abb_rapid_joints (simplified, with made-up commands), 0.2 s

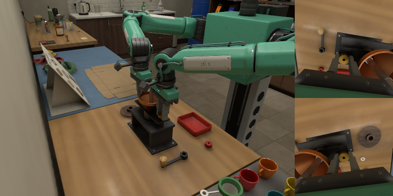R joints 99 26 -100 95 -81 81 -106, 597 -65 150, -1 5 -100, -11 -99 -5, 27. L joints 103 28 -107 95 101 -76 58, 609 95 148, 1 -4 -100, -10 -99 4, 27. Torso joints 627. Base. Camera 1009 592 568, -49 -73 -48, -83 55 1
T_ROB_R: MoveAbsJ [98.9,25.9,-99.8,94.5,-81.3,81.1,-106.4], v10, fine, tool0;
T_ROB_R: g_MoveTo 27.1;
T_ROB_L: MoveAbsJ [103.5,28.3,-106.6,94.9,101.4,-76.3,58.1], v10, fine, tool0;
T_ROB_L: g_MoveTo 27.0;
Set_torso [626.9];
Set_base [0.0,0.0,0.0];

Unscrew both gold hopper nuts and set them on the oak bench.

T_ROB_R: MoveAbsJ [97.6,26.4,-98.1,95.1,-82.5,81.6,-135.0], v40, fine, tool0;
T_ROB_R: g_MoveTo 0.0;
T_ROB_L: MoveAbsJ [105.0,28.0,-108.8,94.6,103.6,-74.8,85.2], v50, fine, tool0;
T_ROB_L: g_MoveTo 0.0;
Set_base [-0.2,-0.2,0.0];
